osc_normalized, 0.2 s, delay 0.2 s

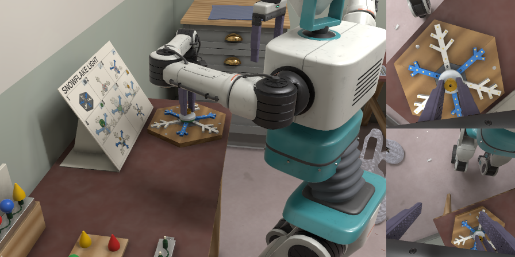R 317 -196 1072, 0 0 -100, 0 100 0, 128. L 510 -23 864, 0 0 -100, 11 99 0, 27. Base. Camera -301 938 1529, 55 -67 -51, -77 -63 0

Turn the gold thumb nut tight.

[0.000, 0.000, 0.000, 0.000, 0.000, 0.000, -1.00, -0.001, 0.000, -0.003, -0.004, -0.015, -0.350, 0.34, 0.000, 0.000, 0.000]
